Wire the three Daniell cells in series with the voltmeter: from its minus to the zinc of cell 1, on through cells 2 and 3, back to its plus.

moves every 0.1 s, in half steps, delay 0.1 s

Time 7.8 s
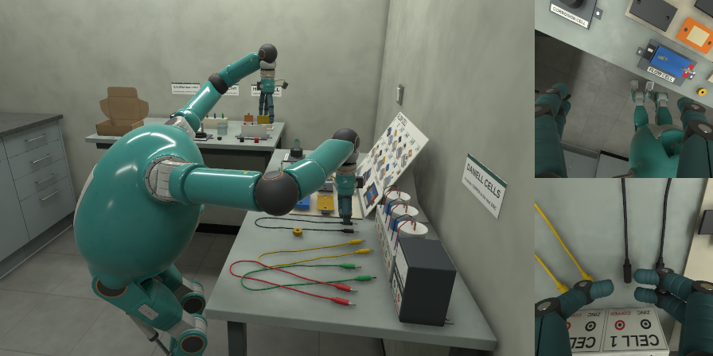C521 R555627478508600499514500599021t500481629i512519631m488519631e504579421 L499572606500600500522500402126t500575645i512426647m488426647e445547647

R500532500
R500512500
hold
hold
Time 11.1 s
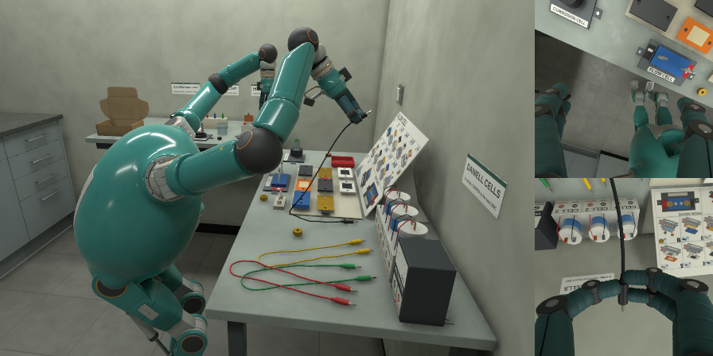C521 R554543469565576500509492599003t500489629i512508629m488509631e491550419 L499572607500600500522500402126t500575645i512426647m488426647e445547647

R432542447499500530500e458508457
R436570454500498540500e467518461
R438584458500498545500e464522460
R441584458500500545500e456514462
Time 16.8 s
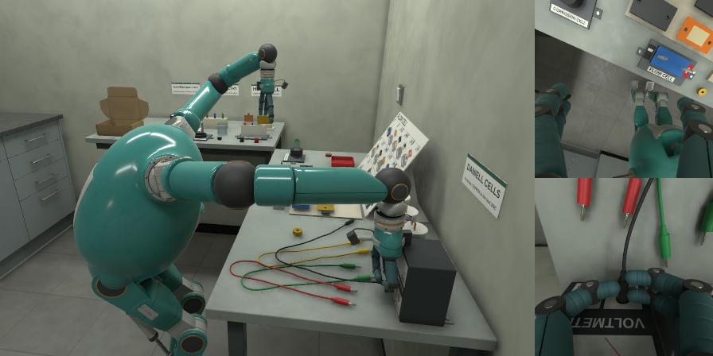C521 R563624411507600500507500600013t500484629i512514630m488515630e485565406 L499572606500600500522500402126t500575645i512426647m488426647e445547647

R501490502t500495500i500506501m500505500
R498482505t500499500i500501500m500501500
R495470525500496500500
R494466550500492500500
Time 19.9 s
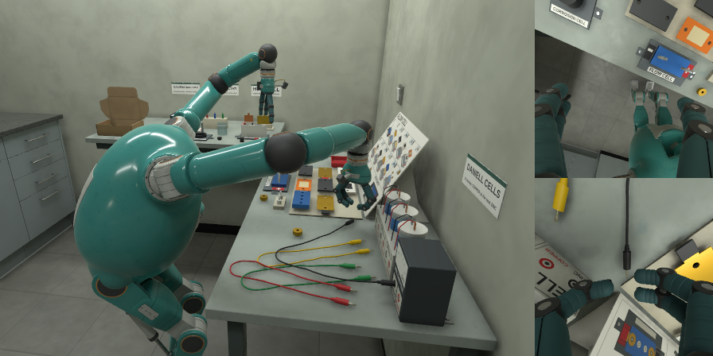C521 R564619493504600503430500572021t500480629i512519631m488519630e508559437 L499572606500600500522500402126t500575645i512426647m488426647e445547647

R487556488500498500500
R489568492
R493556495501498502500
R497530499
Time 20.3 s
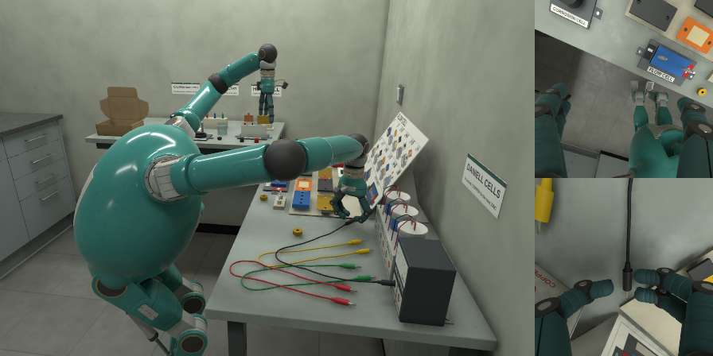C521 R561631490503600503429500571021t500480629i512519630m488519630e508563434 L499572606500600500522500402126t500575645i512426647m488426647e445547647

R498512501
hold
R499508498500500500500
Ri500501502
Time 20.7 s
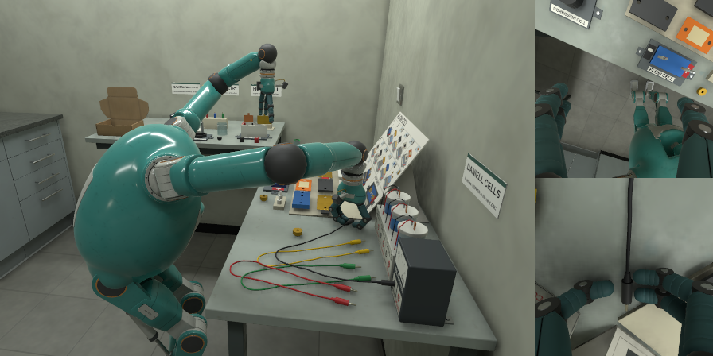C521 R561633491503600504429500570020t500481629i512518629m488519630e508564434 L499572606500600500522500402126t500575645i512426647m488426647e445547647

Rt500503501i500497502m500496500
Rm500495500
Rt500504500i500496501
Rt500503500i500496501m500495500
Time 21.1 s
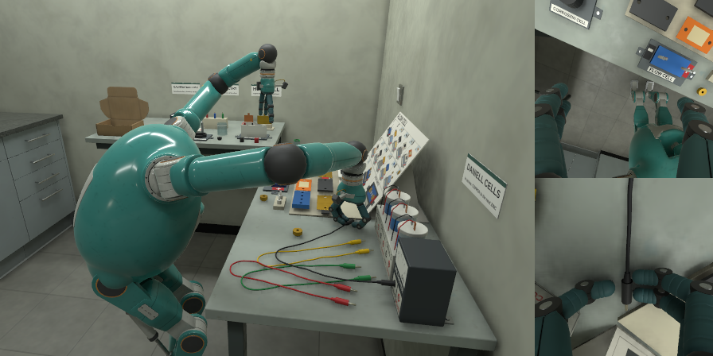C521 R561633491504600504429500570015t500483629i512515630m488515630e508564434 L499572607500600500522500402126t500575645i512426647m488426647e445547647

Rt500503500i500496501m500495500
Rt500503501m500495500
Rt500503501i500497501m500495500
Rt500498501i500496501m500501500
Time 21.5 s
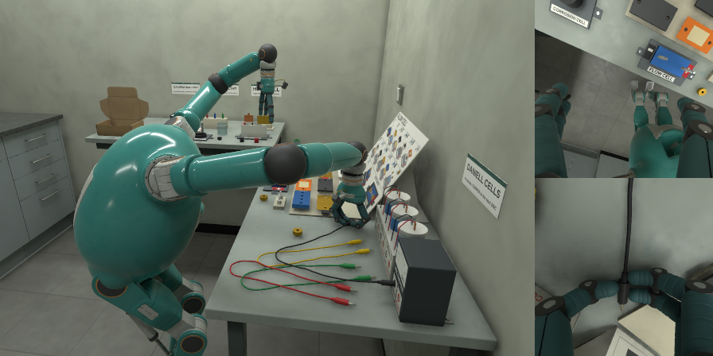C521 R561633491504600504429500570008t500486629i512512629m488511631e508564434 L499572606500600500522500402126t500575645i512426647m488426647e445547647

Rt500506496i500495498m500494496
Rt500513491i500490494m500488492
R502506499t500520486i500486491m500483489
R502494499i500485492m500483490
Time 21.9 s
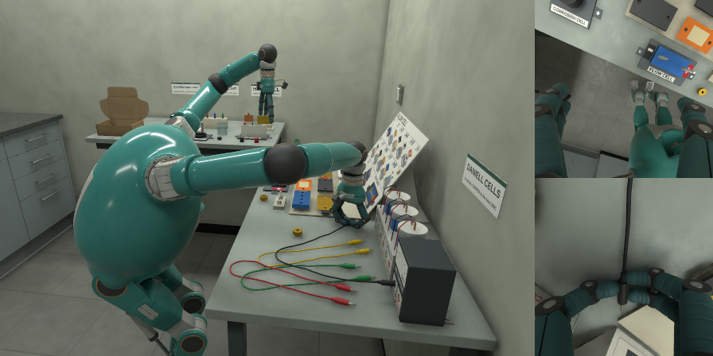C521 R561633491503600504429500570005t500488628i512509628m488509629e509564434 L499572606500600500522500402126t500575645i512426647m488426647e445547647

R500482500500504500500
R500468500504522503500t500518488
R499462498508542507500t500519487i500485491m500482489
R499466494513558507500i500484491e488482490
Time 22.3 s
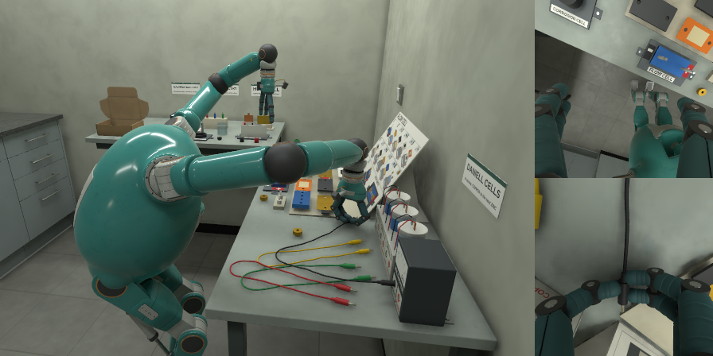C521 R561628490502600506438497578003t500489628i512509629m488509630e508562434 L499572606500600500522500402126t500575645i512426647m488426647e445547647

R497476490514564506500
R495482487514566506500
R498488483516566505500
R514500479513556503500
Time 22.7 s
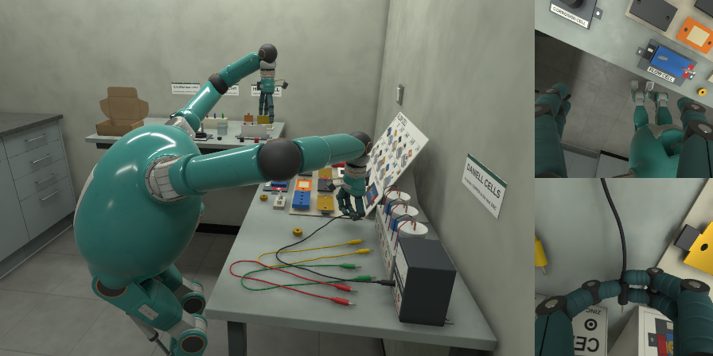C521 R560623488502599515481486597003t500489628i512509629m488510630e503560428 L499572606500600500522500402126t500575645i512426647m488426647e445547647

R528510479509540500500
R531510486504520500500
R523506493
R513502498500500500500
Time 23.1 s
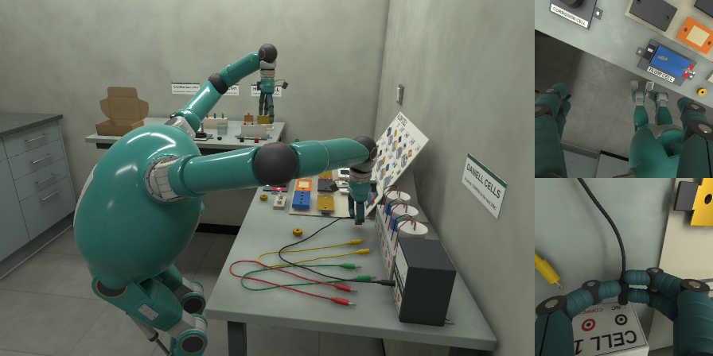C521 R566625485506598520506480598003t500489628i512509629m488510630e504562427 L499572606500600500522500402126t500575645i512426647m488426647e445547647

hold
hold
hold
R503500501
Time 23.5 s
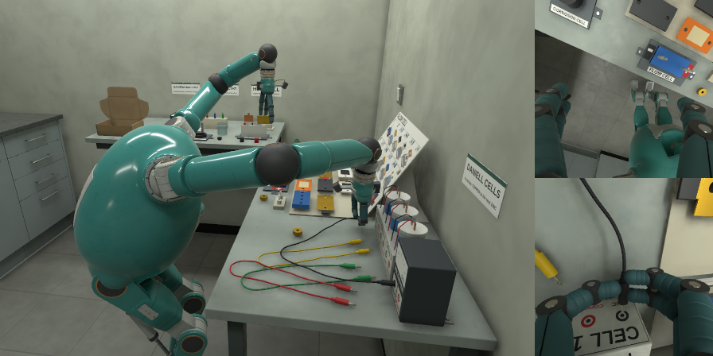C521 R567625485506598520506480598003t500489628i512509629m488510630e504562428 L499572606500600500522500402126t500575645i512426647m488426647e445547647

R506500499501500502500
R508502498500498504500
R508502498501498506500
R508502498502498504500
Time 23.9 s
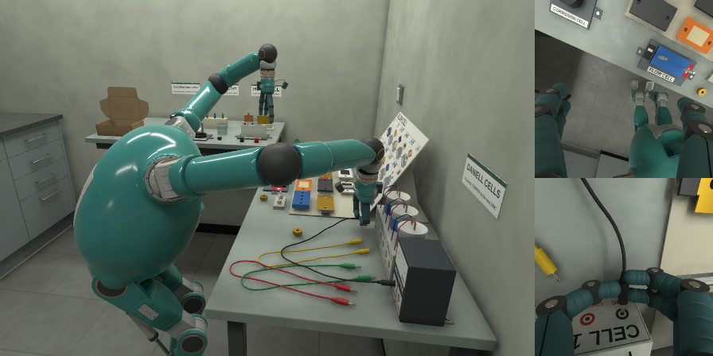C521 R568625484503598520506480598003t500489628i512509629m488510630e505563430 L499572606500600500522500402126t500575645i512426647m488426647e445547647

R509504500
R509506500
R509502500
R510500497
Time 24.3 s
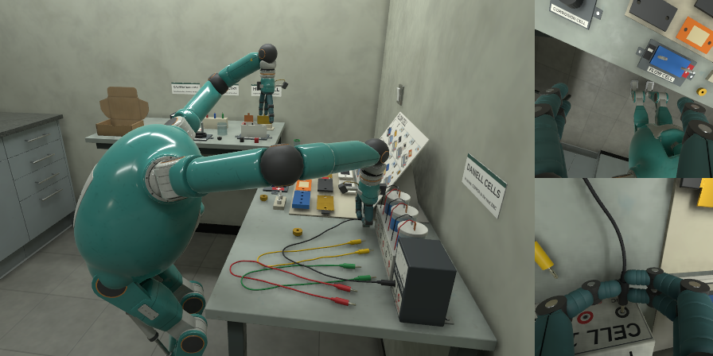C521 R570626484503598521505479598003t500489628i512508629m488510630e506563431 L499572606500600500522500402126t500575645i512426647m488426647e445547647

R513498498
R514498497
R514498497
R514498497t500520485i500484490m500481488
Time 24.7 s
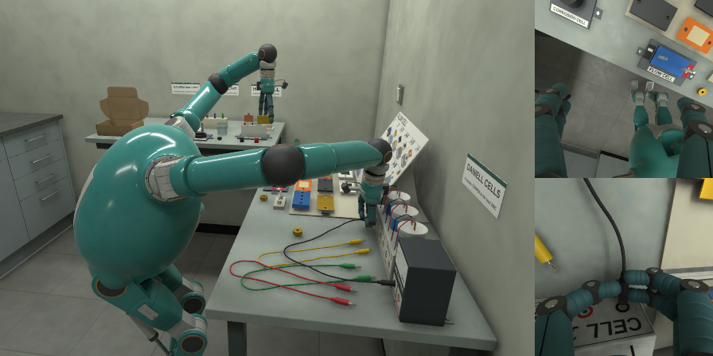C521 R572625484502598521505479598003t500489628i512508629m488510630e507564432 L499572606500600500522500402126t500575645i512426647m488426647e445547647

R516498496
R518498495
R521496494
R525496492
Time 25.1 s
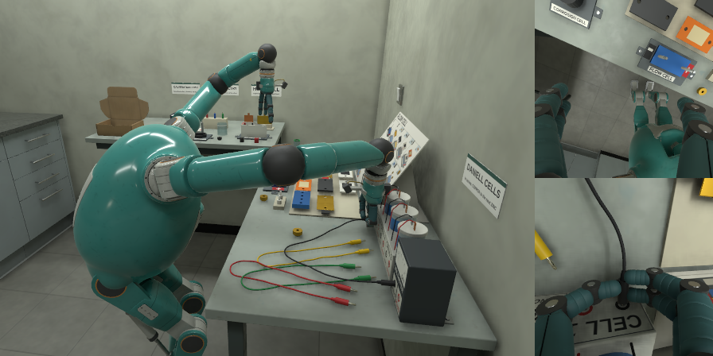C521 R573625484502598521505479598003t500489629i512508629m488510631e508564433 L498572606500600500522500402126t500575645i512426647m488426647e445547647

R521498494
R525498492499502498500
R529498492
R533496490
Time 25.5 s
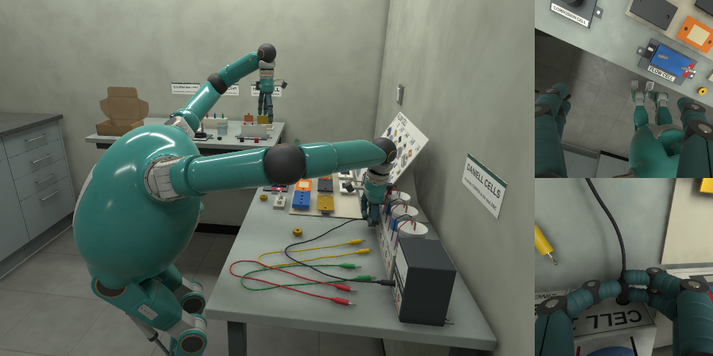C521 R573625484500598520505480598003t500489629i512509630m488510631e509565435 L498571607500600500522500402126t500575645i512426647m488426647e445547647

R506504499500500500500
R504504498501502497500
hold
hold
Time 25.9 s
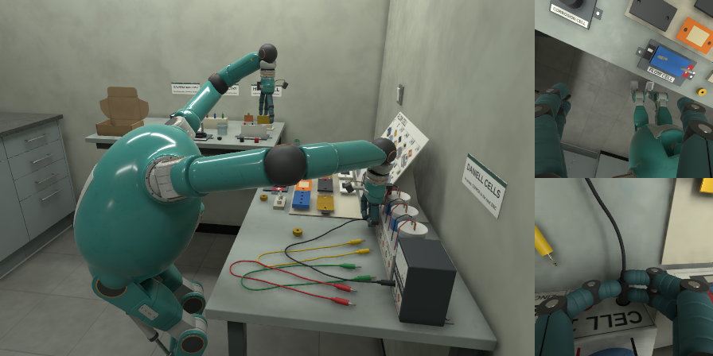C521 R573625484501598520505480598003t500489629i512508630m488510631e508564433 L499572606500600500522500402126t500575645i512426647m488426647e445547647

R508502498
hold
Ri500483490m500480487
R506500499499500498500t500516488i500488492m500484490
R505498497t500504497i500498498m500496496
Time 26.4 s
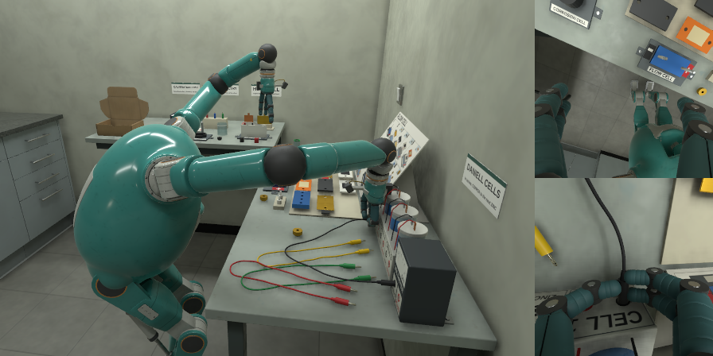C521 R573625484501598520505480598003t500489629i512508630m488510631e508564434 L498572606500600500522500402126t500575645i512426647m488426647e445547647

Rt500494501i500508501m500507499
R505496497t500491502i500510501m500509499
R506496499t500490502i500511501m500509499
R504496500t500494500i500508501m500506500
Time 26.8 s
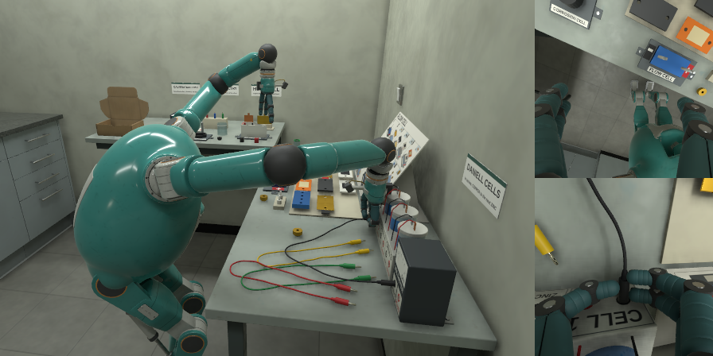C521 R574624483502598520505480598015t500483630i512515630m488516630e508564434 L499572606500600500522500402126t500575645i512426647m488426647e445547647

R498490501t500499499i500503500m500502500
R495480498i500499500
R481472476495492498500t500501500
R462468448485478497500i500499500
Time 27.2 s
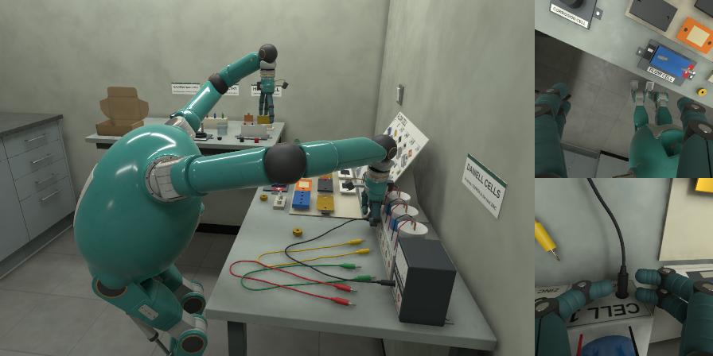C521 R573621483502598519504480598022t500480629i512519630m488519630e507562432 L499572606500600500522500402126t500575645i512426647m488426647e445547647

R452482428477466494500
R452498419473458491500
R464506438479468495500
R480504465490486498500
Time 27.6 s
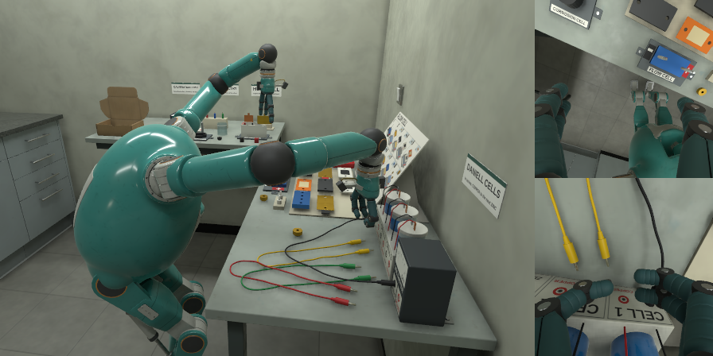C521 R564618466505600504478498598022t500480629i512519630m488519630e498560421 L499572606500600500522500402126t500575645i512426647m488426647e445547647

R492502484
hold
hold
hold
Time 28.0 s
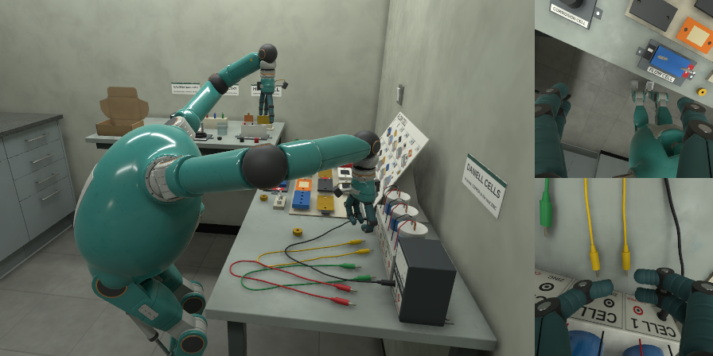C521 R562619463505600501475500597022t500480629i512519630m488519630e497560420 L499572606500600500522500402126t500575645i512426647m488426647e445547647

hold
hold
R501500502
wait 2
R490514503
R483532502
R480554501
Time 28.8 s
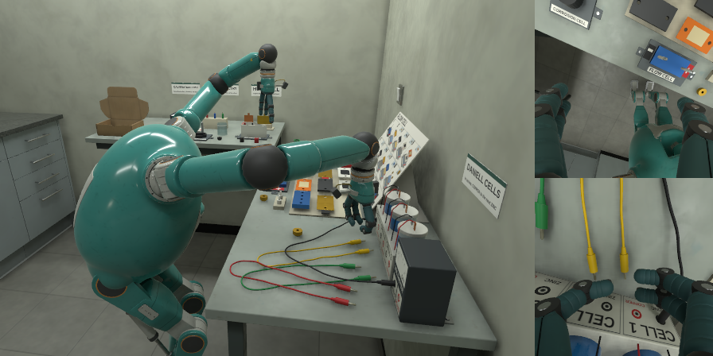C521 R560622464505600501475500597022t500480629i512519630m488519630e497561419 L499572606500600500522500402126t500575645i512426647m488426647e445547647

R485566501
R491556500
R497530499e500500500
R500512500
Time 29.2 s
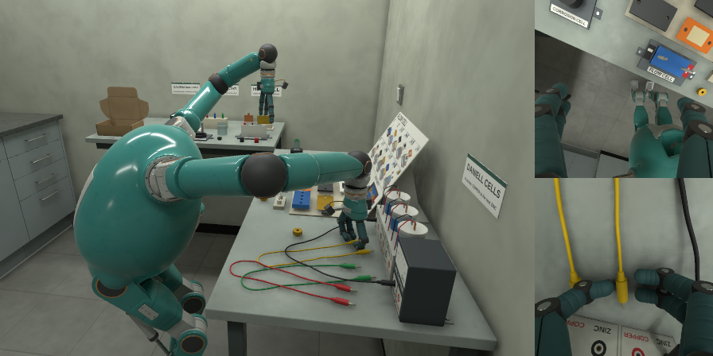C521 R558633464505600501475500597021t500480629i512518629m488519630e497563417 L499572606500600500522500402126t500575645i512426647m488426647e445547647

R500508500
R499508498t500501500i500500501
Rt500503499i500499500m500498499
Rt500506498i500496499m500495498
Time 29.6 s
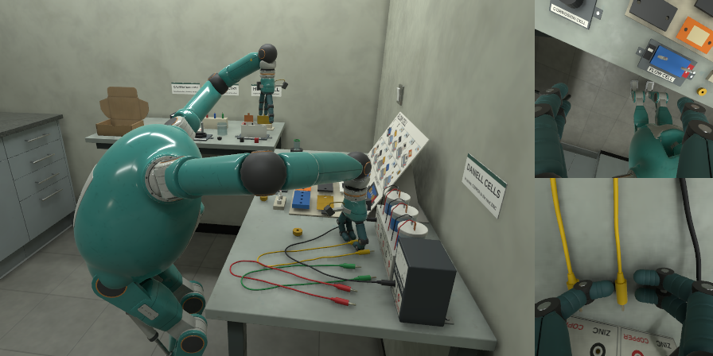C521 R558633464505600501475500597020t500481628i512518629m488519630e497563418 L499572606500600500522500402126t500575645i512426647m488426647e445547647

Rt500512494i500491497m500490496
Rt500517490i500485494m500485493
Rt500516490i500486494m500485493
R500500500t500514492i500487495m500486494
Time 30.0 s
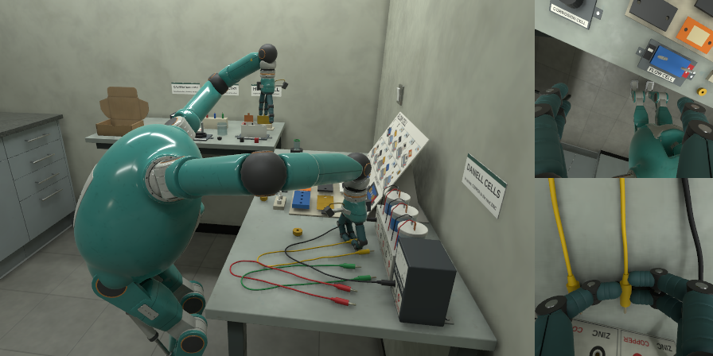C521 R558634464505600501475500597005t500490625i512511626m488512627e497563418 L499572606500600500522500402126t500575645i512426647m488426647e445547647

R500492500t500514492
R500478500500502500500t500515491i500487495m500486494
R501446502510512502500t500517489i500486493m500485492
R501422511521524503500i500485492m500484492
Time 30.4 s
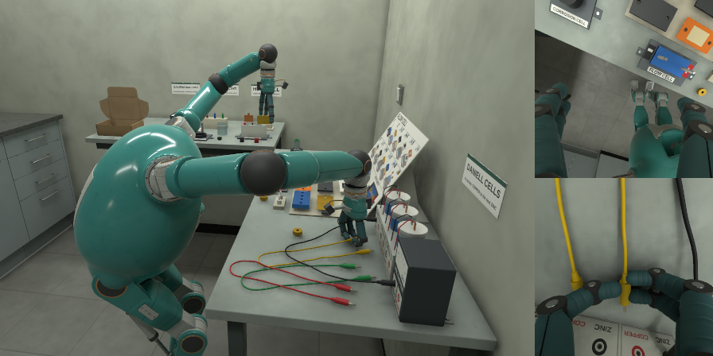C521 R558628464504600504479497598004t500490627i512510628m488511629e496562417 L499572606500600500522500402126t500575645i512426647m488426647e445547647

R499434538530536502500
R501466563534542501500t500518487i500484492m500483491
R520510548525530501500
R537542519513514500500
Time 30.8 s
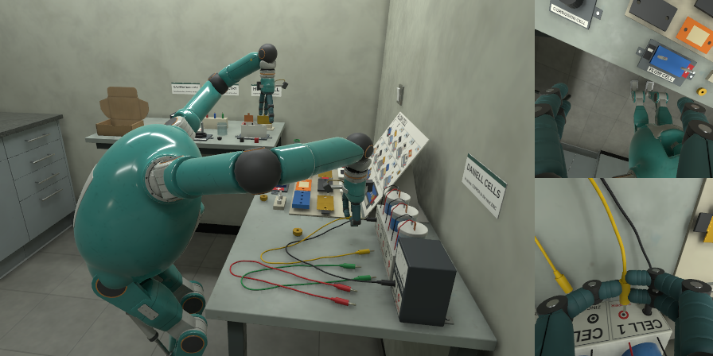C521 R559620474507597524505476597003t500490628i512509629m488511629e495562416 L499572606500600500522500402126t500575645i512426647m488426647e445547647

R536536504
R523514497t500520486m500483490
R513502498
hold
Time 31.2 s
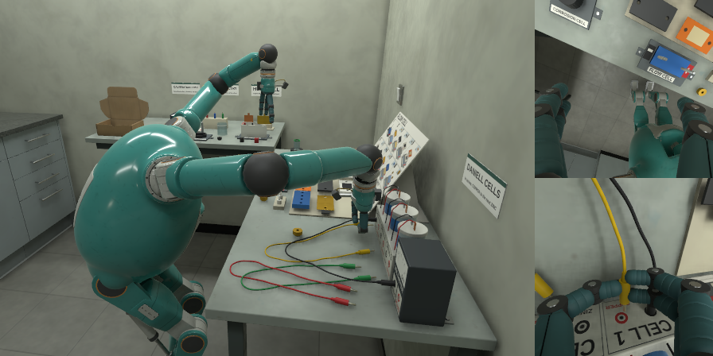C521 R565625475508596526507473596003t500490629i512509630m488511630e498564419 L499572606500600500522500402126t500575645i512426647m488426647e445547647

Rt500520485i500483490m500482489
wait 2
R503500496500502500500
R506500495501502502500
R508500494500502504500
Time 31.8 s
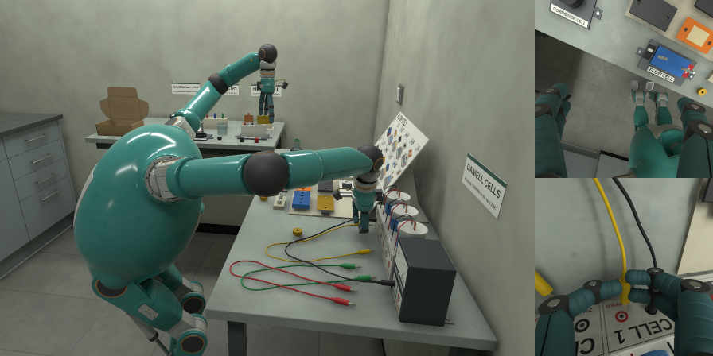C521 R566625474508596526507473596003t500490629i512509630m488511630e498564419 L499572606500600500522500402126t500575645i512426647m488426647e445547647

R509500495500502504500
R510504497
R511506499
R509502500
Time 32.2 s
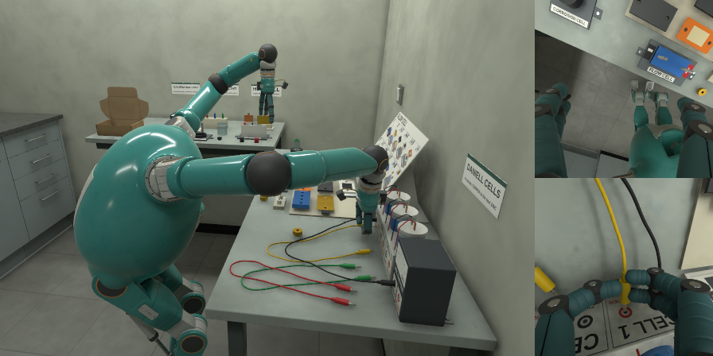C521 R568625473506596526509473596003t500490629i512509630m488511630e500564421 L499572606500600500522500402126t500575645i512426647m488426647e445547647

R511500499
R513500498
R511500499
R512500496
